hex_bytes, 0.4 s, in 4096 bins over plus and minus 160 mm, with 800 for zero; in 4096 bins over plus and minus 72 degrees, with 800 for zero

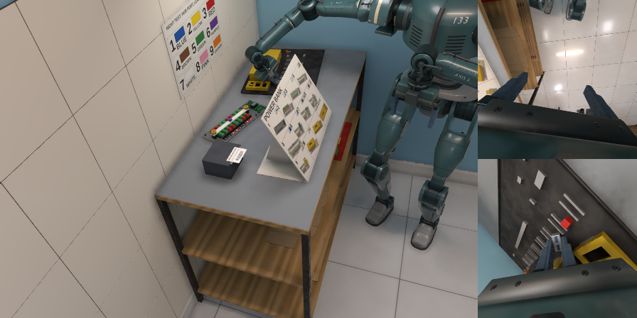R 48 1016 1615, 43 85 31, -69 53 -50, 15. L 446 822 1005, 0 100 0, 75 0 -66, 110. Base. Camera 1044, -9 68 73, 99 13 0

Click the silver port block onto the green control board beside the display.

80F73564F7E67E07C7EB2800800800800800800000800800800
